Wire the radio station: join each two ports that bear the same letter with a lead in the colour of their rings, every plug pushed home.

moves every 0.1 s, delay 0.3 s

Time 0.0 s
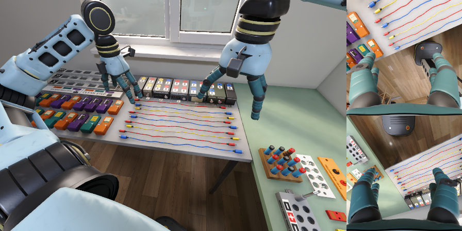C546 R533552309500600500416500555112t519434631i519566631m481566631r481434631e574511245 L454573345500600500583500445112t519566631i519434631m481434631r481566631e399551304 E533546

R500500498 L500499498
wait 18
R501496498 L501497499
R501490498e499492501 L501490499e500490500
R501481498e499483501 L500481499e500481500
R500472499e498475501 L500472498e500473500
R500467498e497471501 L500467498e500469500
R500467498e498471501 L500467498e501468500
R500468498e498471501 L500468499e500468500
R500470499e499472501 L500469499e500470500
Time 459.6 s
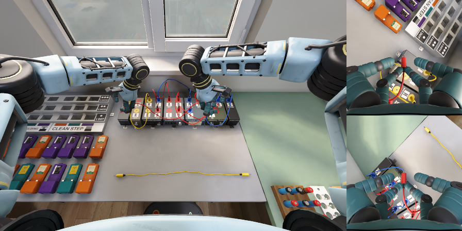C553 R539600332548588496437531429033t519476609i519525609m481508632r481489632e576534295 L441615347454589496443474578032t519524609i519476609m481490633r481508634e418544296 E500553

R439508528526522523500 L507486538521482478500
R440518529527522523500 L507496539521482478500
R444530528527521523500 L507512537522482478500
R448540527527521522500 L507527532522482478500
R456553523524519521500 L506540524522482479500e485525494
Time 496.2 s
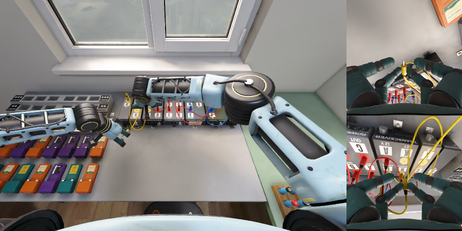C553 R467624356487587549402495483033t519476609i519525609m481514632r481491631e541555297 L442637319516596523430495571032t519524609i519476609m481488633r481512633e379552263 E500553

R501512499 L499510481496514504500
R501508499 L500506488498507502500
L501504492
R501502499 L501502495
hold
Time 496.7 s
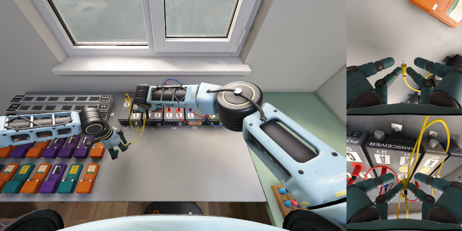C553 R467633357487586549402495483033t519476609i519525609m481514632r481491631e538560296 L440644309511599505463499593032t519524609i519476609m481488633r481512633e381553265 E500553

hold
hold
hold
R501500499
R501502498501500501500
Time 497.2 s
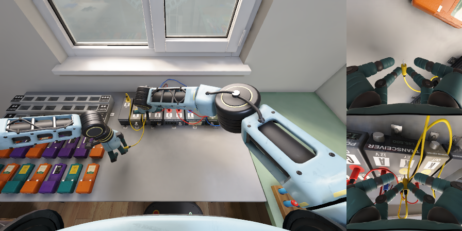C553 R467634357487586549402495483033t519476609i519525609m481514632r481491631e537561295 L440645307510599504465500594032t519524609i519476609m481488633r481512633e381554265 E500553

R501505498501500502500
R501508498
R501508498
R501506497
R501504496
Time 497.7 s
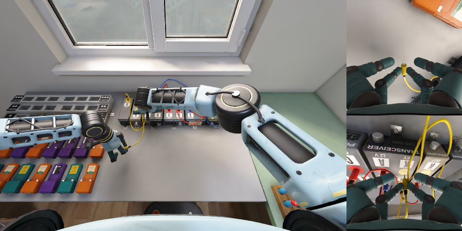C553 R467635357487586549402494483033t519476609i519525609m481514632r481491631e538561295 L440645307510599504465500594032t519524609i519476609m481488633r481511633e381554265 E500553

R500502497
R499501499500500501500
R500501502
R501501503
R503501501
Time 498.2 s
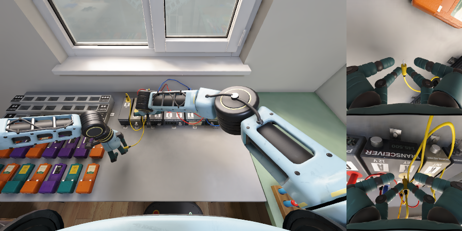C553 R466638356486586549402494483033t519476609i519525609m481514632r481491631e538563295 L440645307510599504465500594032t519524609i519476609m481488633r481512633e381554265 E500553

R504500499
R503500498
R501500498
hold
hold
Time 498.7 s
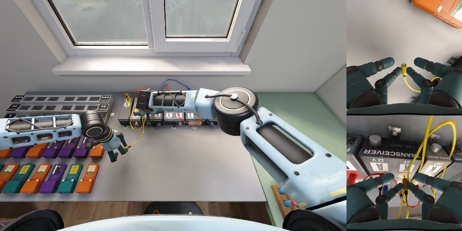C553 R466638357485586550402493483033t519476609i519525609m481514632r481491631e538563295 L440645307510599504465500594032t519524609i519476609m481488633r481512633e381554265 E500553

hold
R501501498
hold
hold
R501501500
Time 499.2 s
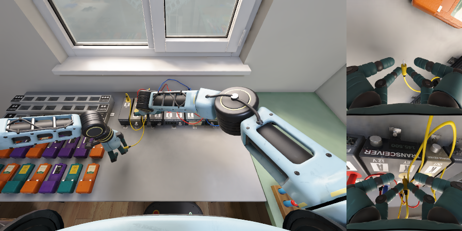C553 R466638357485586549402493483033t519476609i519525609m481514632r481491631e538563295 L440645307510599504465500594032t519524609i519476609m481488633r481512633e381554265 E500553

R501502500
R501502499
hold
hold
hold
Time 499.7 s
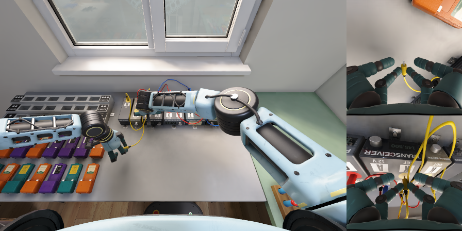C553 R466638357485586550402493483033t519476609i519525609m481514632r481492631e538563295 L440645307510599504465500594032t519524609i519476609m481488633r481511633e381554265 E500553

hold
hold
R501504499
R501507499500500501500
R501508499
R502505499
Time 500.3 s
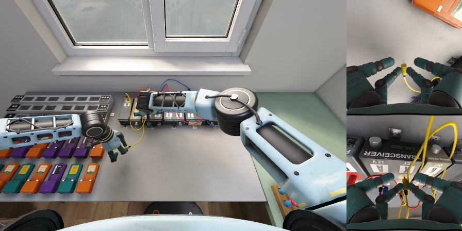C553 R466639357485586550402493483033t519476609i519525609m481514632r481492631e538564295 L440645307510599504465500594032t519524609i519476609m481488633r481511633e381554265 E500553

R501500500500500501500
R501497500
R501496501
hold
hold
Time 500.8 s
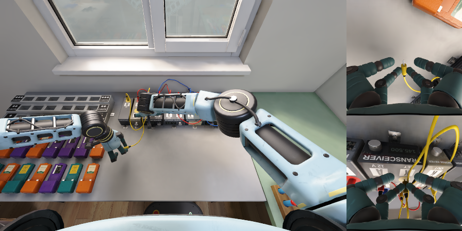C553 R466640357484585550402492483033t519476609i519525609m481511631r481495630e538565295 L440645307510599504465500594032t519524609i519476609m481488633r481511633e381554265 E500553

R501498500
R501499499
L501500499
hold
hold
Rm500493497
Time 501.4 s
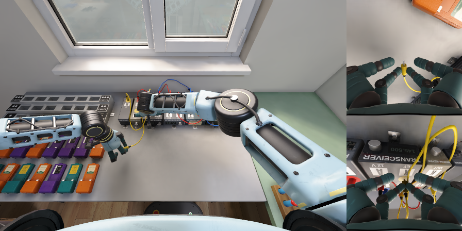C553 R466640356484586549402492483033t519476609i519525609m481510631r481495630e538564295 L440645307510599504465500594032t519524609i519476609m481488633r481511633e381554265 E500553

hold
Rm500494498
Rm500513499r500486501
Rm500511498
Rr500487500
Rm500508499r500490500
Rm500501502r500497501
Rm500499502r500500501
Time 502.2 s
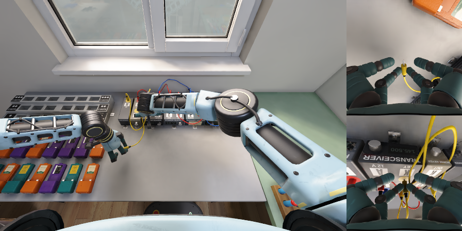C553 R466640356484585549402492483033t519476609i519525609m481515630r481488630e538564295 L440645307510599504465500594032t519524609i519476609m481488633r481511633e381554265 E500553

Rm500497502r500502501
hold
R501500499r500502500
Rr500501500
hold
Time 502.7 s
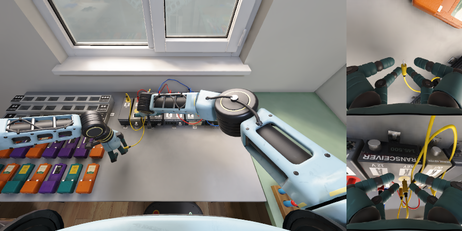C553 R466640356484585549402492483033t519476609i519525609m481518630r481482631e538564295 L440645307510599504465500594032t519524609i519476609m481488633r481511633e381554265 E500553

hold
R503499499500492500500
R505499500500484500500
R507499501500478500500
R507499501500476500500e520498505 L501499499
R507499502500475501500e518499505
R506499502500475501500
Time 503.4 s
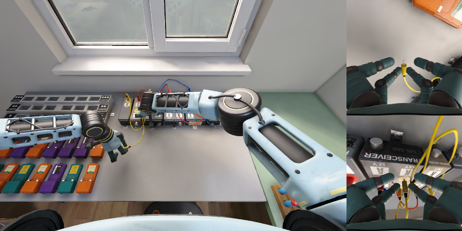C553 R467640356480586548404492473033t519476609i519525609m481517631r481483631e540564296 L440645307510599504465500594032t519524609i519476609m481488633r481511633e381554265 E500553

R506499503500475501500
R506499504500476500500
R505499504500482500500r500499501
Rr500498501
hold
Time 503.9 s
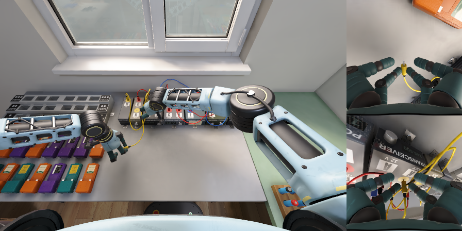C553 R469640357465585538418491443033t519476609i519525609m481517631r481484631e548564298 L440644307510599504465500594032t519524609i519476609m481488633r481511633e380554265 E500553

hold
R501500501r500497500
hold
hold
hold
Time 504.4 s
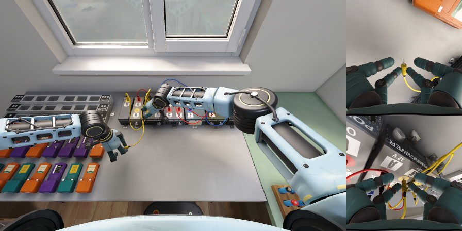C553 R469639358460585534425492434033t519476609i519525609m481517631r481486631e550565298 L440645307510599504465500594032t519524609i519476609m481488633r481511633e380554265 E500553

R500496502499499498500r500497501
R499492504498500495500
R497488506498500493500
R497487505498500492500
R497489502
R499493500499500497500
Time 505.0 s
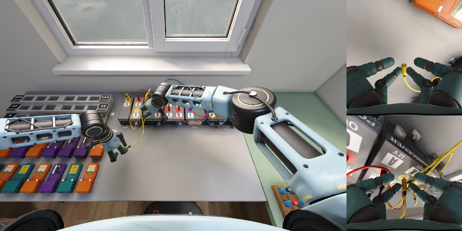C553 R469638359463587533426494434033t519476609i519525609m481517631r481485631e549565298 L440645307510599504465500594032t519524609i519476609m481488633r481511633e380554265 E500553

hold
hold
R501499499
hold
hold
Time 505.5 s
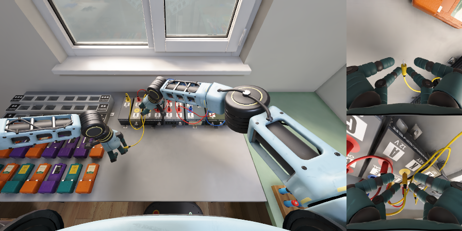C553 R468635360468589532425497434033t519476609i519525609m481517631r481483631e544563297 L440645307510599504465500594032t519524609i519476609m481488633r481511633e380554264 E500553

Rm500492500r500508500
Rm500486497r500514497
hold
Rm500489497r500509497
Rm500484494r500513494
Rm500481492r500515493
Rm500482492
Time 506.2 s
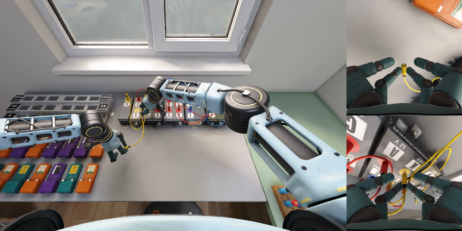C553 R468635360468589532425497434033t519476609i519525609m481511630r481491631e543563297 L440645307510599504465500594032t519524609i519476609m481488633r481511633e380554264 E500553

Rr500515492
Rm500484493
hold
hold
R502501498503500501500
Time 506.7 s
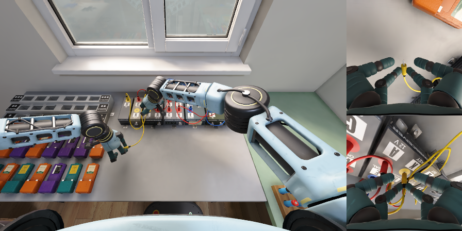C553 R468635360468589532425497434033t519476609i519525609m481508630r481491631e543563297 L440645307510599504465500594032t519524609i519476609m481488633r481511633e380554265 E500553

R502503496506500502500
R502506495506500502500
R502509496
R501513496
R502517497
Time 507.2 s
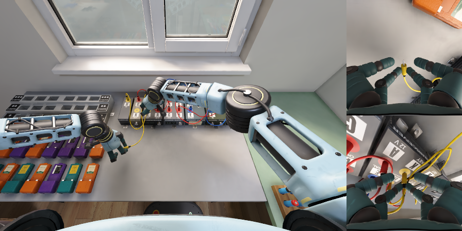C553 R468635360467588534425498434033t519476609i519525609m481508631r481491630e545563297 L440645307510599504465500594032t519524609i519476609m481488633r481511633e381554265 E500553

R502519498
R502518498
R502516499
R501516500
hold
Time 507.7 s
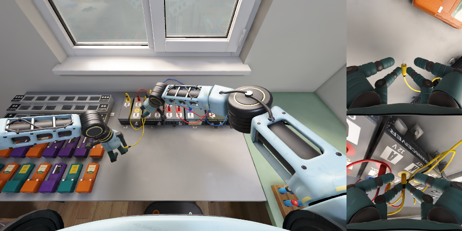C553 R468638360465586538425499433033t519476609i519525609m481508630r481490630e546564298 L440645307510599504465500594032t519524609i519476609m481488633r481511633e381554265 E500553

R502514499
R503507499
R504500498e500494501
R504499498
hold
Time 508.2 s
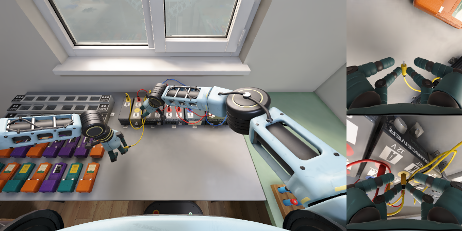C553 R467638361465585539425499433033t519476609i519525609m481507630r481490629e545565299 L440645308510599504465500594032t519524609i519476609m481488633r481512633e380554266 E500553

R503500498
hold
hold
hold
Rm500511500r500489500
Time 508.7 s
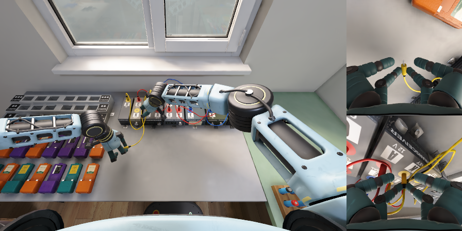C553 R468637359466586537425499433033t519476609i519525609m481508631r481491630e546563297 L440645307510599504465500594032t519524609i519476609m481488633r481511633e381554265 E500553

Rm500512499r500488498
Rm500510498r500490497
Rm500510499r500492499
Rm500502501r500499502
Rm500499502r500502503
Rm500496502
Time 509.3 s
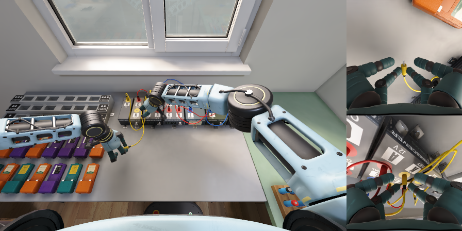C553 R468638359466587537425499434033t519476609i519525609m481517630r481482628e546563297 L440645307510599504465500594032t519524609i519476609m481488633r481511633e380554265 E500553

Rm500497501
Rr500502501
hold
hold
R501491498 L501501499
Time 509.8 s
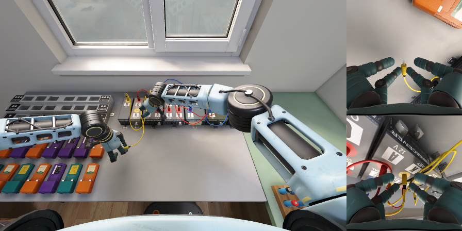C553 R468638359467587537425499434033t519476609i519525609m481517631r481482631e546563297 L440645307510599504465500594032t519524609i519476609m481488633r481511633e380554264 E500553

R503482499 L501503499
R506469500 L501506499
R511460500 L501508499
R518456501 L500509499
R524456502 L501510499
R532460504e533476503 L501510499
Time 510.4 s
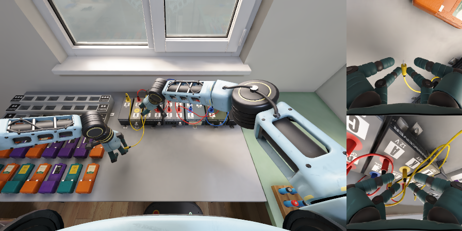C553 R469632359467587537425499434033t519476609i519525609m481517631r481483631e548560298 L440646307510599504465500594032t519524609i519476609m481488633r481511633e381554265 E500553

R537465505e535478500 L501510499
R543471506e536481499 L500510499
R546477506500499500500 L501510499
R549482506 L501510499
R550486506 L501510499
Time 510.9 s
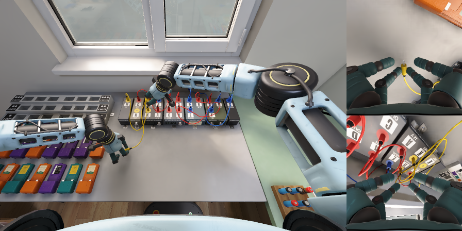C553 R479616361466587537425499434033t519476609i519525609m481517631r481483631e559551300 L440650307510599504465500594032t519524609i519476609m481488633r481512633e382555266 E500553

R548490506 L500509499
R542493506 L500508499
R533496504 L501506498
R523498503 L501504499
R513499501
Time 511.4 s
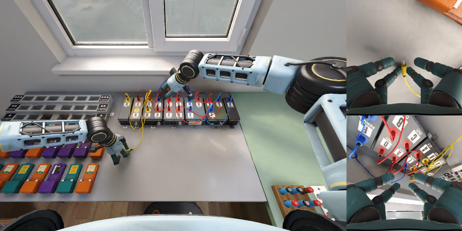C553 R498609363466586537426499433033t519476609i519525609m481517631r481483631e575546297 L440654307510599504465500594032t519524609i519476609m481488633r481512633e382557267 E500553

R507500500 L500502499
hold
hold
hold
Lm500498500r500504500
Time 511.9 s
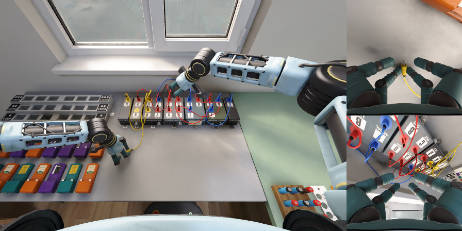C553 R505608365466587537426499433033t519476609i519525609m481517631r481483631e581547296 L440655307510599504465500594032t519524609i519476609m481488632r481511633e382557268 E500553

Lm500497500r500507500
Lm500495500r500509500
Lr500509500
Lm500494501r500508501
Lm500494502r500505502
hold
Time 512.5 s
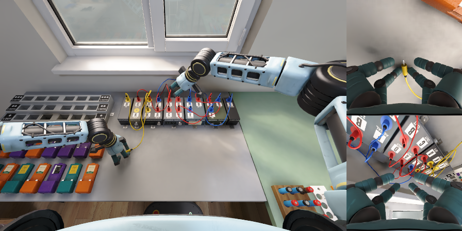C553 R505609365466587537426499433033t519476609i519525609m481517631r481483631e581547296 L440655307510599504465500594032t519524609i519476609m481487632r481516632e382558268 E500553

hold
hold
hold
hold
L500498499
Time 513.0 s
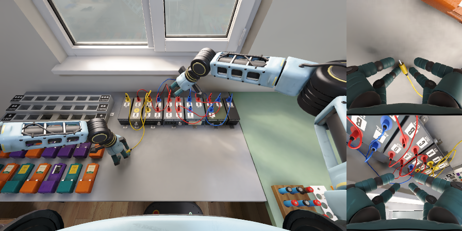C553 R505609365466587537426499433033t519476609i519525609m481517631r481483631e581547296 L440655307510599504465500594032t519524609i519476609m481485632r481518632e382557268 E500553

L500493499499500501500
L501486500497499505500
L503480500494497511500m500504499r500494499
L506479501488494519500m500504498r500494498
L508481502484491527500m500503498r500495498
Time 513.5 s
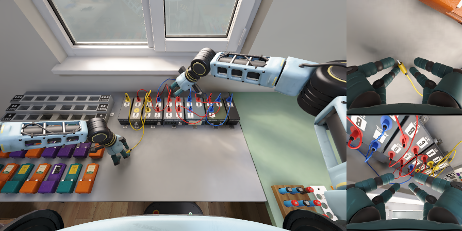C553 R505609365466587537426499433033t519476609i519525609m481517631r481483631e582547295 L440654307510599504465500594032t519524609i519476609m481482633r481520633e382557268 E500553

L510484504480490532500
L511486505479489535500
L513488506479489536500
L514490506479489536500
L515492507480489535500
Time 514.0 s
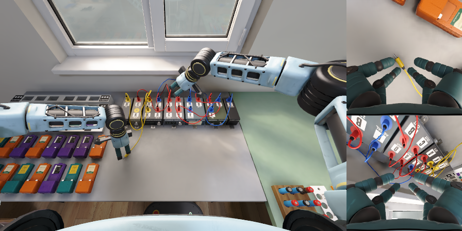C553 R505609365466587537426499433033t519476609i519525609m481517631r481483631e582546295 L441647307481597485455505589032t519524609i519476609m481485631r481515632e392555280 E500553

L515494507480489534500
L514497507483491530500
L512499505485492525500
L509499504490495518500
L506500502494497511500
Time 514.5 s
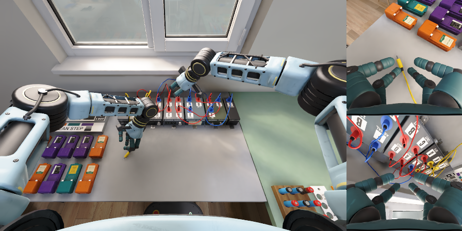C553 R505609365466587537426499433033t519476609i519525609m481517631r481483631e581546295 L445644310444569454439504579032t519524609i519476609m481485631r481515631e421562296 E500553

L503500501
L501500500499499503500
hold
hold
hold
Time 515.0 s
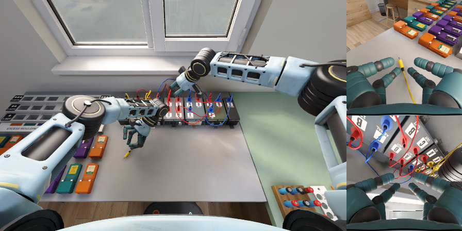C553 R505608365466587537426499433033t519476609i519525609m481517631r481483631e581546295 L448643311435550443434500575032t519524609i519476609m481485631r481515631e440571297 E500553

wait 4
L498499499
hold
hold
L499500499
hold
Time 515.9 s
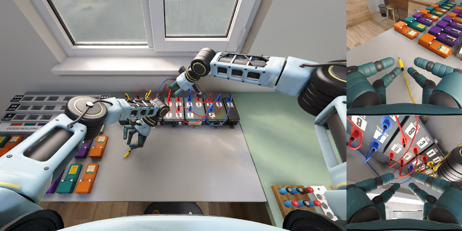C553 R505609365466587537426499433033t519476609i519525609m481517631r481483631e581546295 L448643311435550442434500575032t519524609i519476609m481485631r481515631e441572296 E500553

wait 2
L498500496501497499500
L497502494501494499500e495498499
L495504491502488498500
L494507490503483497500
L493509491504480497500
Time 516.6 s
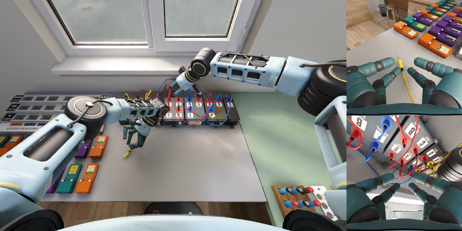C553 R505609365466587537426499433033t519476609i519525609m481517631r481483631e581546295 L447643311435550442433500575032t519524609i519476609m481485631r481515631e440572296 E500553

L494511492504479497500
L496514494503484498500
L497516495502490498500
L499515497
L500511498
